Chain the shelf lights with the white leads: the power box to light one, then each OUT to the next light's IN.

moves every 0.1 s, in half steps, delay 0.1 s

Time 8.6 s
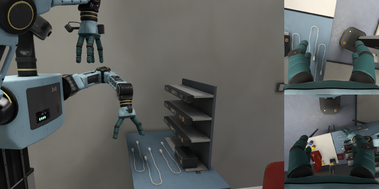C511 R453501415500600500506500600112t519434631i519566631m481566631r481434631e423474347 L484590448511594468406500466112t519566631i519434631m481434631r481566631e435524526

B547513557
B542512551
B534510542
B525506530
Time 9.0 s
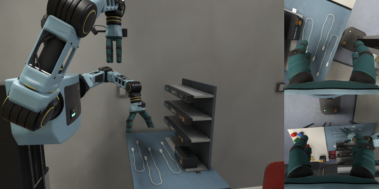C511 R473501434500600500488500599112t519434631i519566631m481566631r481434631e459474363 L497590472517594471413500450112t519566631i519434631m481434631r481566631e434524542

B514503517
hold
hold
hold
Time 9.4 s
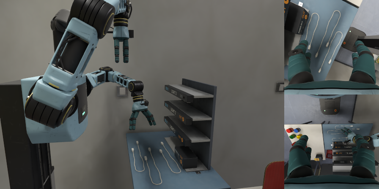C511 R475501437500600500485500599112t519434631i519566631m481566631r481434631e464474366 L498590476518594471415500447112t519566631i519434631m481434631r481566631e434524544

hold
hold
hold
hold
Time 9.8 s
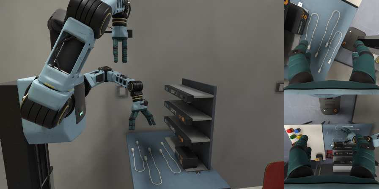C511 R475501437500600500485500599112t519434631i519566631m481566631r481434631e464474366 L498590476518594471415500447112t519566631i519434631m481434631r481566631e434524543

hold
hold
hold
hold
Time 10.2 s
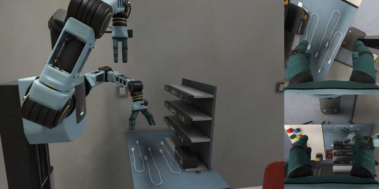C511 R475501437500600500485500599112t519434631i519566631m481566631r481434631e464474366 L498589475518594471415500447112t519566631i519434631m481434631r481566631e434524544

hold
R500500485e513506488 L503506507503502501500t500490500i500510500m500510500r500490500
R502498467e522510474 L505514517504506500500t500488500i500512500m500512500r500488500
R503498445 L512526534509510501500t500489500i500511500m500511500r500489500
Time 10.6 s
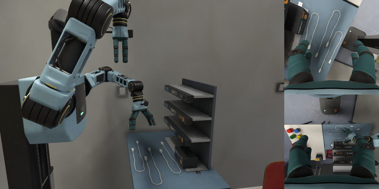C511 R475501436500600500485500599112t519434631i519566631m481566631r481434631e465474366 L498590476517594472415500448107t519561632i519438632m481438632r481562632e434524544

R507500428 L518538549512514502500t500489500i500511500m500511500r500489500
R510500418 L526552567516518502500t500489500i500511500m500511500r500489500
R510500418 L532562582519522503500t500489500i500511500m500511500r500489500
R509498432 L534570594522524502500t500489500i500511500m500511500r500489500e516524498
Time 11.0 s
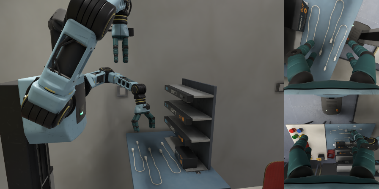C511 R477501424500600500485500599112t519434631i519566631m481566631r481434631e468477354 L502598487514596477410502457076t519545631i519453632m481453632r481547631e435526544

R504498446 L537574600524524501500t500489500i500511500m500511500r500489500
R502498467 L536576604524524501500t500489500i500511500m500511500r500489500
L536578604524526501500t500488500i500511500m500511500r500489500
L536576604525526498500t500488500i500511500m500511500r500488500
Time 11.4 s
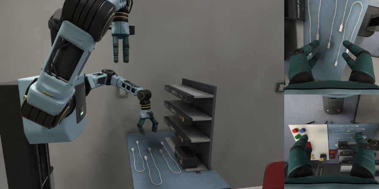C511 R478501417500600500485500599112t519434631i519566631m481566631r481434631e469478348 L508609501510599486405505468054t519534631i519464632m481464632r481536632e438529543

L539576601524524496500t500494500i500512500m500512500r500488500
L548572586520520496500t500495499i500506499m500506499r500494499
L559564569516516498500t500498499
L565554547t500493499i500507498m500507498r500493498
